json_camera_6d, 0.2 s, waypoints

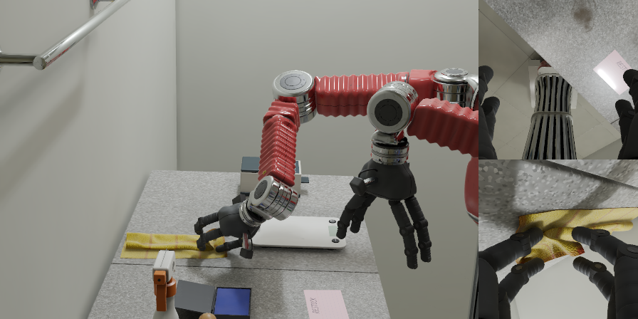R -63 178 1777, -57 43 70, -81 -16 -56, 28, tips 18 -23 147, 18 22 147, -18 24 147, -18 -24 146. L 241 140 1339, -1 94 33, -68 -25 69, 126, tips 18 74 147, 18 -74 147, -18 -74 147, -18 74 147. Camera 1656, 2 -94 -33
{"right": {"position": [-0.063, 0.178, 1.777], "rotation": [0.125, 0.890, -0.439, -0.811, -0.163, -0.562], "gripper": 0.028, "thumb": [0.018, -0.023, 0.147], "index": [0.018, 0.022, 0.147], "middle": [-0.018, 0.024, 0.147], "ring": [-0.018, -0.024, 0.146]}, "left": {"position": [0.241, 0.140, 1.339], "rotation": [-0.737, 0.212, -0.641, -0.675, -0.252, 0.693], "gripper": 0.126, "thumb": [0.018, 0.074, 0.147], "index": [0.018, -0.074, 0.147], "middle": [-0.018, -0.074, 0.147], "ring": [-0.018, 0.074, 0.147]}}

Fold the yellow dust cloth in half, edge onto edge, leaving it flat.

{"right": {"position": [-0.063, 0.178, 1.777], "rotation": [0.125, 0.890, -0.439, -0.811, -0.163, -0.562], "gripper": 0.029, "thumb": [0.018, -0.023, 0.147], "index": [0.018, 0.023, 0.147], "middle": [-0.018, 0.023, 0.146], "ring": [-0.018, -0.024, 0.147]}, "left": {"position": [0.241, 0.140, 1.340], "rotation": [-0.737, 0.211, -0.642, -0.675, -0.252, 0.693], "gripper": 0.126, "thumb": [0.018, 0.074, 0.147], "index": [0.018, -0.074, 0.147], "middle": [-0.018, -0.074, 0.147], "ring": [-0.018, 0.074, 0.147]}}
